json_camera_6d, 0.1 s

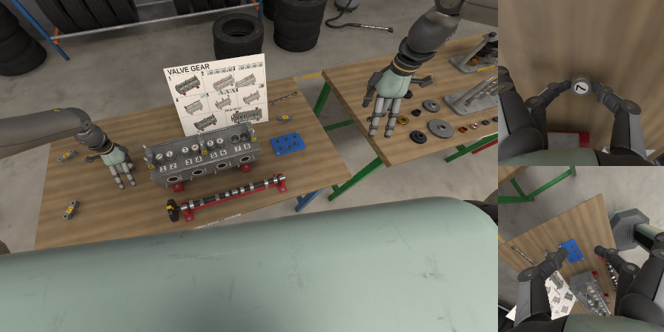R 381 -177 609, 0 45 89, -4 89 -45, 42, tips 0 -31 145, 23 103 129, 0 29 147, -23 102 129. L -527 -1 841, 0 44 90, -29 -86 42, 30, tips 0 25 145, 23 -102 130, 0 -23 146, -23 -101 130. Base. Camera 783, 0 -44 -90
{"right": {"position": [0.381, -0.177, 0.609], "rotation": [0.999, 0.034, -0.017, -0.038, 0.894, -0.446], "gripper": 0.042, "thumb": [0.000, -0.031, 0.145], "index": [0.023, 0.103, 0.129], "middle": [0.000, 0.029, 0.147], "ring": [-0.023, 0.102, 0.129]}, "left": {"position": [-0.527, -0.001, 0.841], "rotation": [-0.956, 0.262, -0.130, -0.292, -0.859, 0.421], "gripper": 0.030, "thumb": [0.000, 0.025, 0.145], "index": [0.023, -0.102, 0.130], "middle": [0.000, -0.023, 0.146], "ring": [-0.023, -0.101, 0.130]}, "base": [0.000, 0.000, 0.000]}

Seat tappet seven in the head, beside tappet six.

{"right": {"position": [0.381, -0.177, 0.609], "rotation": [0.999, 0.035, -0.015, -0.038, 0.894, -0.446], "gripper": 0.042, "thumb": [0.000, -0.031, 0.145], "index": [0.023, 0.102, 0.129], "middle": [0.000, 0.029, 0.147], "ring": [-0.023, 0.102, 0.129]}, "left": {"position": [-0.527, -0.001, 0.841], "rotation": [-0.956, 0.262, -0.130, -0.292, -0.859, 0.421], "gripper": 0.015, "thumb": [0.000, 0.024, 0.145], "index": [0.023, -0.103, 0.129], "middle": [0.000, -0.019, 0.145], "ring": [-0.023, -0.103, 0.129]}, "base": [0.000, 0.000, 0.000]}
